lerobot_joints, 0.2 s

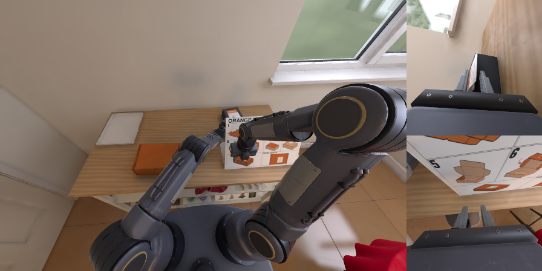R joints -29 20 -32 124 -15 39 14, 359 -224 124, 0 0 -100, -7 -100 0, 30. L joints -38 97 -22 47 -10 -38 -70, 683 -288 76, 72 -69 -9, -14 -2 -99, 25. Torso joints 471. Base. Head -6 51. Camera 49 -10 729, 62 -7 -78, -11 -99 0
{"right_j1.pos": -29.0, "right_j2.pos": 20.2, "right_j3.pos": -32.2, "right_j4.pos": 123.9, "right_j5.pos": -15.2, "right_j6.pos": 39.2, "right_j7.pos": 14.2, "right_grip.pos": 27, "left_j1.pos": -38.4, "left_j2.pos": 97.1, "left_j3.pos": -22.2, "left_j4.pos": 47.2, "left_j5.pos": -10.1, "left_j6.pos": -37.9, "left_j7.pos": -69.6, "left_grip.pos": 23, "t1.pos": 471.2, "forward.pos": 0.0, "left.pos": 0.0, "turn_left.pos": 0.0, "pan.pos": -6.5, "tilt.pos": 50.9}

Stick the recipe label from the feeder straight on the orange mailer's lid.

{"right_j1.pos": -29.0, "right_j2.pos": 20.2, "right_j3.pos": -32.2, "right_j4.pos": 123.9, "right_j5.pos": -15.2, "right_j6.pos": 39.2, "right_j7.pos": 14.2, "right_grip.pos": 27, "left_j1.pos": -38.4, "left_j2.pos": 97.2, "left_j3.pos": -22.2, "left_j4.pos": 47.2, "left_j5.pos": -10.0, "left_j6.pos": -37.8, "left_j7.pos": -69.6, "left_grip.pos": 3, "t1.pos": 471.2, "forward.pos": 0.0, "left.pos": 0.0, "turn_left.pos": 0.0, "pan.pos": -6.5, "tilt.pos": 50.9}
